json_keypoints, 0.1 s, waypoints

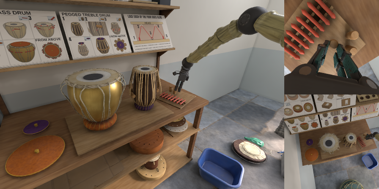R 922 -570 71, 18 11 -98, 49 -87 -1, 25. Base. Camera 347 424 581, 63 -62 -46, -70 -72 1
{"arm": {"points": [900.7, -582.3, 188.4, 910.5, -550.0, 71.0, 932.9, -589.2, 70.8]}, "base": [0.0, 0.0, 0.000]}

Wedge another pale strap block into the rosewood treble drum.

{"arm": {"points": [899.7, -582.0, 211.4, 912.4, -554.6, 94.0, 929.6, -584.2, 94.0]}}
